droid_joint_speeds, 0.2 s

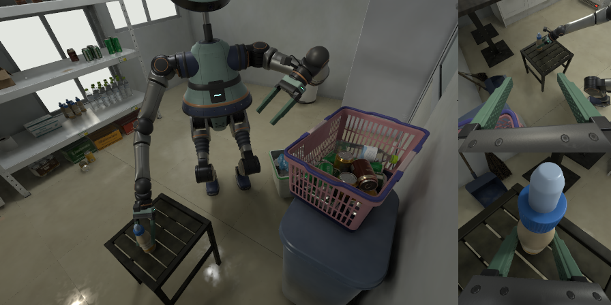R joints 36 31 -46 41 -144 19 21, 619 -401 483, 70 -8 -71, -11 -99 0, 50. L joints 72 43 -45 87 -76 81 -35, 525 130 935, 19 -75 -64, -97 -25 0, 80. Torso joints 166. Camera 1131 -57 1297, -77 6 -63, 15 98 -9

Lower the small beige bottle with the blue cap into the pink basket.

[-0.13, 0.25, 0.15, 0.63, -0.24, 0.38, 0.26, 0.41, 0.00, 0.01, 0.00, 0.01, 0.00, 0.00, 0.00, 0.00, 0.000]
